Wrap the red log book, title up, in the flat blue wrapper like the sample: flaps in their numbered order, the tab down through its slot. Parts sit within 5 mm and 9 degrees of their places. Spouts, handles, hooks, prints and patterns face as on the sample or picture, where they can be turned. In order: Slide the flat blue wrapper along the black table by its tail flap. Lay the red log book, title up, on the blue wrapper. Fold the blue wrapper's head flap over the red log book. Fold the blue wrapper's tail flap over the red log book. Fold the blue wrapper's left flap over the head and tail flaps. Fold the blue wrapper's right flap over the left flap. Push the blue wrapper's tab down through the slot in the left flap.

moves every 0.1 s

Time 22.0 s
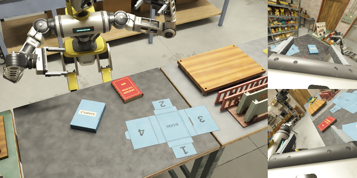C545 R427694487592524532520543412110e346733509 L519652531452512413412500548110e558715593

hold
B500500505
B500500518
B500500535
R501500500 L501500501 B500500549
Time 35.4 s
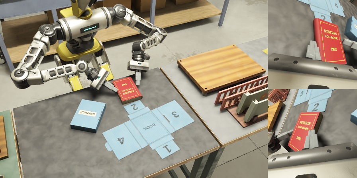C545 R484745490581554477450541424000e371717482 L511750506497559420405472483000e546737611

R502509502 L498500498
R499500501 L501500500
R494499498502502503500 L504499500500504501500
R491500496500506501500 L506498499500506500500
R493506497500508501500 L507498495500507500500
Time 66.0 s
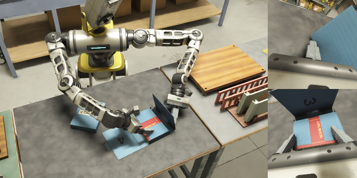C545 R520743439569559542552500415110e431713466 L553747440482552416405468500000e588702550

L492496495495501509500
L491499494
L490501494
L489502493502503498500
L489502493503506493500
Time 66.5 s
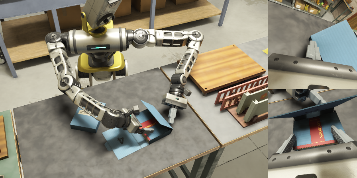C545 R520743439569559542552500415110e432713466 L549744437479550416406466503000e588703549

L492501494503508491500
L495495495502509491500
L496492496502510491500
L496494496503510491500
L496500496503510491500
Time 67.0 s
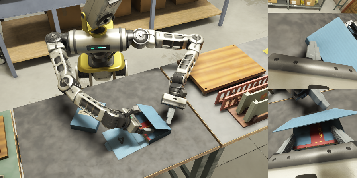C545 R520743439569559542552500415110e431713466 L546742435474558423403483519000e588705545

L496507496504509490500
L497512497505507491500
L498516498505505492500
L499517498
L499517499503501498500
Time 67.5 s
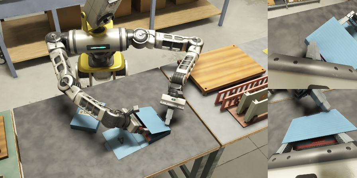C545 R520743439569559542552500415110e432713466 L545742435475564427404495528000e587707540

hold
hold
R498506497
R495497495
R488493490499503502500
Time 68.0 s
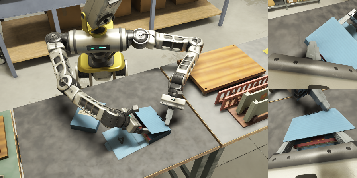C545 R519742438568561541552500414110e431713465 L545742435475564427404495529000e587707540

R480493486499507502500
R476497483499512502500
R475499482499515502500
R475499482500517503500
R476500482500518503460
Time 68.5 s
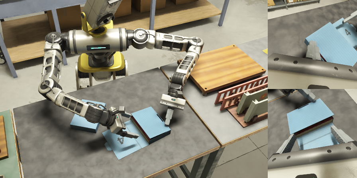C545 R505739429573565521527501404107e410715461 L544742435475564427404495529000e587707540

R479502478499517502460
R483504474499517502460
R486505473500517503460 L499516499505500499500
R486505472500517503460 L499516499506500497500
R486505471499518502471 L499516500506499496500
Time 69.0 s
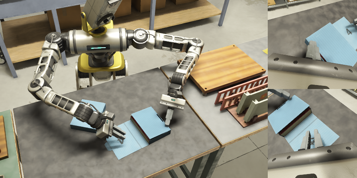C545 R495741415573568495494500400000e399713460 L545743434477566429404497529000e587708539

R487506472499518502500 L499516500505499497500
R487506473499517503500
R486506473499517503500
R485508475500517503500
R486512479500517502500
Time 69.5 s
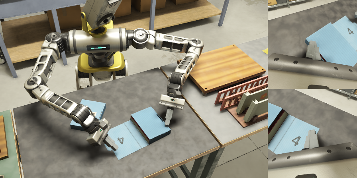C545 R487744401564571471461497408000e396710460 L545743434478567429404499528000e587708538

R488514485499514502500 L499516500
R490514491499511502500
R494509495500506501500
hold
hold
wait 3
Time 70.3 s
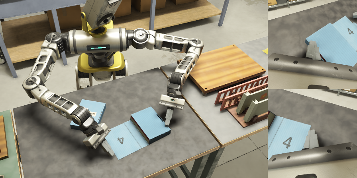C545 R484748398558572462450495414000e394711460 L545743434478567429404499528000e587708538

R501502499
hold
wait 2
R502508501500501501500
R504513502
R506510503
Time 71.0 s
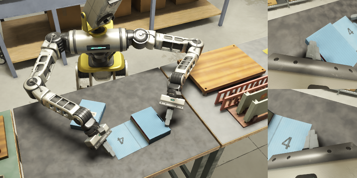C545 R485751398557572461449495414000e394712460 L545743434478567429404499528000e587708538

R506503503501501499500
R506497503503500495500
R503493501505500492500
R498498497504500494500
R495507495502499497500
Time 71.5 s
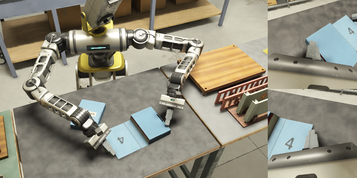C545 R485750399563569465448503415000e393713461 L545743434478567429404499528000e587708538

R498508498502500498500
R505503502502500497500
R507495503505500492500
R505487501508500487500
R505481501509500484500
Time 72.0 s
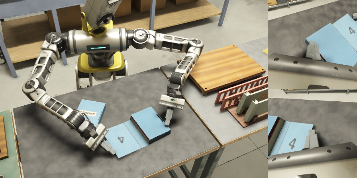C545 R486747399573562471450519416000e391716462 L545743434479567429404499528000e587708538

R507479502509500484500
R512476505510499484500
R516474507509499485500 L499516500504500500500
R523476511506500490500
R529480515
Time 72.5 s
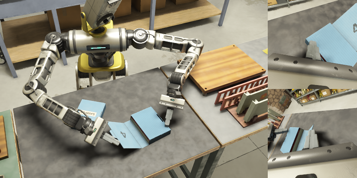C545 R492732403586546478457542420000e391719462 L545743434479567429404499528000e587708538

R532489518e512488495
R534500518 Le500500497
R531506516
R528513515 L499516501
R524520513499500502500
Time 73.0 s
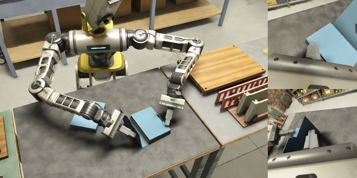C545 R509734413585547478457541420000e399716461 L545743434479567429404499528000e587707538

R518524510497500504500
R509526505495499509500
R501526499493500514500
R497523496491500516500
R494521495490500517500
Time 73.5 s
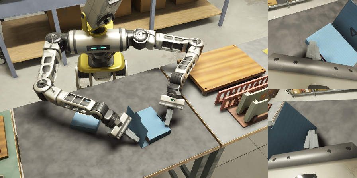C545 R511747414574561471450520416000e405713460 L545743434479567429404499528000e587707538

R496518496491500517500
R499514498492500515500
R503509500494500510500
R506504502
R506501503503500496500
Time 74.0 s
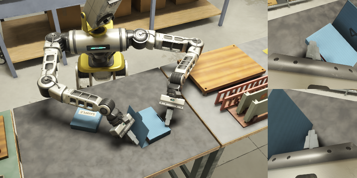C545 R511751414562570463448501415000e410708460 L544743434479567429404499528000e587707538

R505498503507499489500
R504495502510499486500
R505493502510499484500
R506493503510499483500
R507494504510500484500
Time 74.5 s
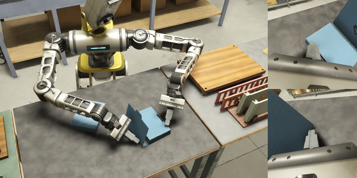C545 R511748414578556474452529417000e404716461 L544743434479567429404499528000e587707538

R509494504508500487500
R510496505505499491500
R511499506
R510500506501499498500
R505496508500495498500
